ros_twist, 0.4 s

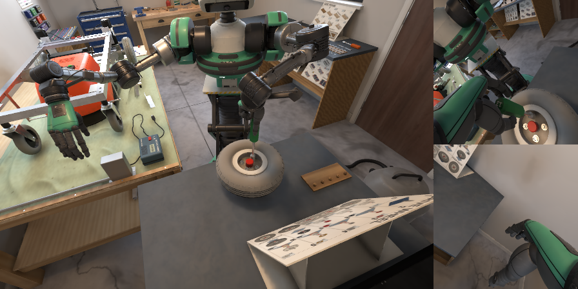R 584 -436 281, 0 0 -100, 89 46 0, 95, tips 15 -8 124, 21 102 126, 4 102 125, -12 103 122, -27 100 104. L 471 103 255, 0 -1 -100, 100 -2 0, 40, tips 15 -19 124, 23 -74 126, 6 -74 125, -10 -40 66, -21 -39 59. Base. Camera 1016 50 690, -72 -11 -69, -8 99 -7

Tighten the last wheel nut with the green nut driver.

right_twist: {linear: {x: 0.000, y: 0.000, z: 0.000}, angular: {x: 0.00, y: 0.00, z: 0.00}}
right_gripper: {position: 0.095}
right_thumb: {thumb_x: 0.000, thumb_y: 0.000, thumb_z: 0.000}
right_index: {index_x: 0.000, index_y: 0.000, index_z: 0.000}
right_middle: {middle_x: 0.000, middle_y: 0.000, middle_z: 0.000}
right_ring: {ring_x: 0.000, ring_y: 0.000, ring_z: 0.000}
right_little: {little_x: 0.000, little_y: 0.000, little_z: 0.000}
left_twist: {linear: {x: 0.002, y: 0.000, z: 0.001}, angular: {x: -0.01, y: 0.00, z: 1.85}}
left_gripper: {position: 0.040}
left_thumb: {thumb_x: 0.000, thumb_y: 0.000, thumb_z: 0.000}
left_index: {index_x: 0.000, index_y: 0.000, index_z: 0.000}
left_middle: {middle_x: 0.000, middle_y: 0.000, middle_z: 0.000}
left_ring: {ring_x: 0.000, ring_y: 0.000, ring_z: 0.000}
left_little: {little_x: 0.000, little_y: 0.000, little_z: 0.000}
cmd_vel: {linear: {x: 0.000, y: 0.000}, angular: {z: 0.000}}
